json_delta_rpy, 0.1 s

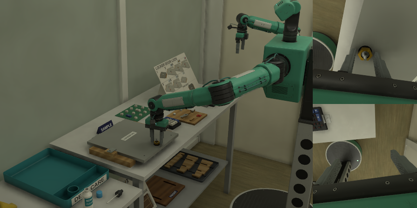R 434 -428 1187, 0 0 -100, 0 -100 0, 110. L 552 573 928, 0 0 -100, 100 7 0, 39. Base. Camera -286 2186 1887, 43 -82 -38, -89 -46 0

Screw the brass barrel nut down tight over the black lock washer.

{"left": {"position": {"x": 0.5, "y": 0.2, "z": 0.2}, "rotation": {"roll": 0.0, "pitch": 0.2, "yaw": 12.0}}}
